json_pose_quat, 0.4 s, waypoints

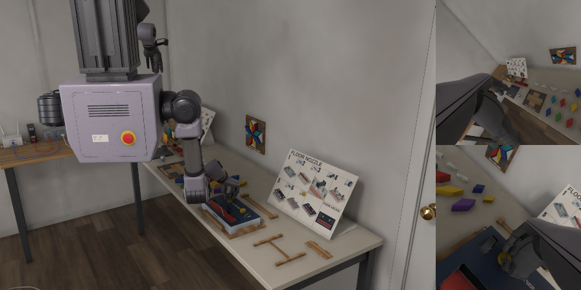R 480 -367 71, 1 0 -100, 66 -75 1, 12, tips 13 34 123, 22 59 124, 5 62 124, -12 43 56, -28 40 51. L 643 -31 668, 0 0 -100, -100 0 0, 96, tips 15 12 123, 26 -105 124, 5 -106 125, -16 -106 122, -40 -102 103. Base. Camera -1198 -352 967, 94 2 -35, 1 -100 -2
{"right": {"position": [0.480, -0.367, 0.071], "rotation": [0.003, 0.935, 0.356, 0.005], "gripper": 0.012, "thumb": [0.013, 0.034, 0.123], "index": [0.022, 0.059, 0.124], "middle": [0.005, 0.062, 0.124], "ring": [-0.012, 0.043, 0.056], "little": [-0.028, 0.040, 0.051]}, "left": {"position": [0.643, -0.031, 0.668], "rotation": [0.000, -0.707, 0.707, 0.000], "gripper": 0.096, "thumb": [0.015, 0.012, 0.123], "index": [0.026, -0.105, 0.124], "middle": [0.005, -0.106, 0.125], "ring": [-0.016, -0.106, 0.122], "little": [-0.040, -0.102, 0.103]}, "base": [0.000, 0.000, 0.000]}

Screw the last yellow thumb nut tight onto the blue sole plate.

{"right": {"position": [0.480, -0.367, 0.067], "rotation": [0.006, 0.997, -0.082, 0.001], "gripper": 0.000, "thumb": [0.018, 0.052, 0.115], "index": [0.021, 0.053, 0.122], "middle": [0.005, 0.053, 0.121], "ring": [-0.012, 0.042, 0.056], "little": [-0.027, 0.040, 0.051]}}
